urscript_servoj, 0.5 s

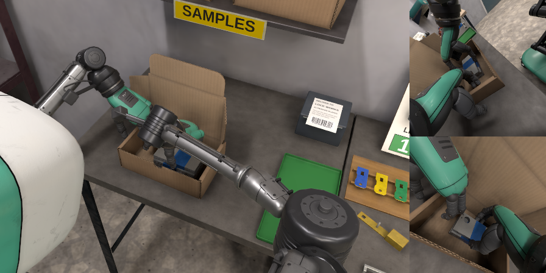R joints 84 15 -91 89 41 -77 81, 544 53 891, 0 1 -100, 100 -1 0, 47, tips 14 17 124, 23 79 126, 7 79 125, -10 43 56, -22 42 51. L joints 48 21 -17 75 65 -100 -71, 545 175 889, 2 1 -100, 1 100 1, 52, tips 14 -14 124, 23 -81 125, 6 -81 125, -10 -41 62, -22 -40 57. Torso joints 262. Base. Camera 36 -227 1549, 64 27 -71, 42 -91 3
servoj([1.4601, 0.2660, -1.5927, 1.5540, 0.7208, -1.3407, 1.4129]) # right
rq_move(130) # right
set_thumb([0.014, 0.017, 0.124]) # right
set_index([0.023, 0.079, 0.126]) # right
set_middle([0.007, 0.079, 0.125]) # right
set_ring([-0.010, 0.043, 0.056]) # right
set_little([-0.022, 0.042, 0.051]) # right
servoj([0.8305, 0.3728, -0.2971, 1.3079, 1.1395, -1.7504, -1.2317]) # left
rq_move(117) # left
set_thumb([0.014, -0.014, 0.124]) # left
set_index([0.023, -0.081, 0.125]) # left
set_middle([0.006, -0.081, 0.125]) # left
set_ring([-0.010, -0.041, 0.062]) # left
set_little([-0.022, -0.040, 0.057]) # left
set_torso([0.262])
set_base([0.000, 0.000, 0.0000])

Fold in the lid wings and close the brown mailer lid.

servoj([1.4570, 0.2644, -1.5955, 1.5497, 0.7189, -1.3372, 1.4130]) # right
rq_move(168) # right
set_thumb([0.017, 0.049, 0.116]) # right
set_index([0.022, 0.064, 0.123]) # right
set_middle([0.006, 0.062, 0.121]) # right
set_ring([-0.011, 0.042, 0.056]) # right
servoj([0.8519, 0.4996, -0.2843, 1.4609, 1.2884, -1.7750, -0.9115]) # left
rq_move(92) # left
set_thumb([0.015, -0.009, 0.124]) # left
set_index([0.023, -0.086, 0.125]) # left
set_middle([0.006, -0.085, 0.125]) # left
set_ring([-0.010, -0.041, 0.066]) # left
set_little([-0.022, -0.040, 0.059]) # left
